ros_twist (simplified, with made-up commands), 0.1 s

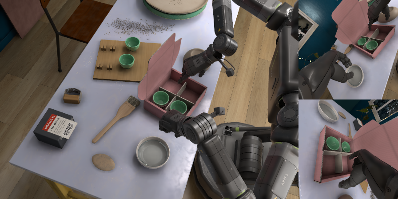R 405 -23 108, 12 -19 -97, 81 58 -2, 59, tips 15 -4 124, 15 97 125, 6 43 74, -10 40 66, -22 39 59. L 424 287 192, 0 0 -100, -76 65 0, 20, tips 15 -29 125, 24 -64 125, 7 -64 126, -10 -40 66, -21 -39 59. Base. Camera 425 784 1114, 10 -54 -83, -97 -24 4

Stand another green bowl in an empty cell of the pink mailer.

right_twist: {linear: {x: -0.006, y: -0.232, z: 0.027}, angular: {x: 0.01, y: 0.15, z: 0.22}}
right_gripper: {position: 0.059}
right_thumb: {thumb_x: 0.000, thumb_y: 0.000, thumb_z: 0.000}
right_index: {index_x: 0.000, index_y: 0.000, index_z: 0.000}
right_middle: {middle_x: 0.000, middle_y: 0.000, middle_z: 0.000}
right_ring: {ring_x: 0.000, ring_y: 0.000, ring_z: 0.000}
right_little: {little_x: 0.000, little_y: 0.000, little_z: 0.000}
left_twist: {linear: {x: 0.000, y: 0.000, z: 0.000}, angular: {x: 0.00, y: 0.00, z: 0.00}}
left_gripper: {position: 0.020}
left_thumb: {thumb_x: 0.000, thumb_y: 0.000, thumb_z: 0.000}
left_index: {index_x: 0.000, index_y: 0.000, index_z: 0.000}
left_middle: {middle_x: 0.000, middle_y: 0.000, middle_z: 0.000}
left_ring: {ring_x: 0.000, ring_y: 0.000, ring_z: 0.000}
left_little: {little_x: 0.000, little_y: 0.000, little_z: 0.000}
cmd_vel: {linear: {x: 0.000, y: 0.000}, angular: {z: 0.00}}
